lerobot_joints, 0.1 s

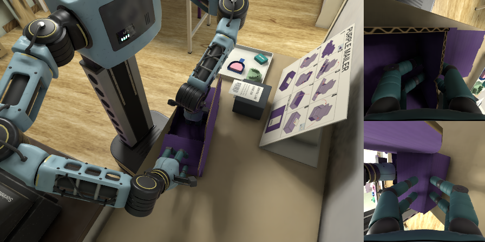R joints 76 65 -97 92 134 -64 71, 442 -206 888, -14 72 -68, 38 -60 -71, 22, tips 19 -19 131, 19 19 131, -19 19 131, -19 -22 131. L joints 80 1 -108 85 88 -92 16, 355 7 818, -14 35 -92, -32 87 38, 0, tips 19 4 130, 19 -8 127, -19 -3 125, -19 9 129. Torso joints 693. Base. Camera 647 -416 1535, -37 42 -83, 79 61 -5
{"right_j1.pos": 76.3, "right_j2.pos": 65.3, "right_j3.pos": -97.4, "right_j4.pos": 92.1, "right_j5.pos": 133.8, "right_j6.pos": -64.0, "right_j7.pos": 71.5, "right_grip.pos": 20, "right_thumb_x.pos": 18.5, "right_thumb_y.pos": -19.0, "right_thumb_z.pos": 130.9, "right_index_x.pos": 18.6, "right_index_y.pos": 19.0, "right_index_z.pos": 131.1, "right_middle_x.pos": -18.6, "right_middle_y.pos": 18.9, "right_middle_z.pos": 131.1, "right_ring_x.pos": -18.6, "right_ring_y.pos": -22.4, "right_ring_z.pos": 131.1, "left_j1.pos": 80.2, "left_j2.pos": 1.1, "left_j3.pos": -108.2, "left_j4.pos": 84.7, "left_j5.pos": 88.1, "left_j6.pos": -92.3, "left_j7.pos": 15.9, "left_grip.pos": 0, "left_thumb_x.pos": 18.6, "left_thumb_y.pos": 3.7, "left_thumb_z.pos": 130.3, "left_index_x.pos": 18.6, "left_index_y.pos": -8.1, "left_index_z.pos": 126.6, "left_middle_x.pos": -18.6, "left_middle_y.pos": -3.3, "left_middle_z.pos": 125.2, "left_ring_x.pos": -18.6, "left_ring_y.pos": 9.1, "left_ring_z.pos": 128.6, "t1.pos": 693.0, "forward.pos": 0.0, "left.pos": 0.0, "turn_left.pos": 0.0}

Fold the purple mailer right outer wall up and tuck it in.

{"right_j1.pos": 81.5, "right_j2.pos": 71.7, "right_j3.pos": -102.0, "right_j4.pos": 109.7, "right_j5.pos": 111.2, "right_j6.pos": -46.7, "right_j7.pos": 86.2, "right_grip.pos": 20, "right_thumb_x.pos": 18.5, "right_thumb_y.pos": -19.3, "right_thumb_z.pos": 130.8, "right_index_x.pos": 18.6, "right_index_y.pos": 19.3, "right_index_z.pos": 131.2, "right_middle_x.pos": -18.6, "right_middle_y.pos": 19.2, "right_middle_z.pos": 131.2, "right_ring_x.pos": -18.6, "right_ring_y.pos": -20.0, "right_ring_z.pos": 131.7, "left_j1.pos": 80.5, "left_j2.pos": 6.4, "left_j3.pos": -107.7, "left_j4.pos": 92.1, "left_j5.pos": 84.8, "left_j6.pos": -86.6, "left_j7.pos": 18.0, "left_grip.pos": 0, "left_thumb_x.pos": 18.5, "left_thumb_y.pos": -22.9, "left_thumb_z.pos": 112.6, "left_index_x.pos": 18.6, "left_index_y.pos": 22.9, "left_index_z.pos": 105.6, "left_middle_x.pos": -18.6, "left_middle_y.pos": 21.9, "left_middle_z.pos": 107.4, "left_ring_x.pos": -18.6, "left_ring_y.pos": -22.2, "left_ring_z.pos": 106.2, "t1.pos": 693.6, "forward.pos": 0.0, "left.pos": -0.1, "turn_left.pos": 0.0}
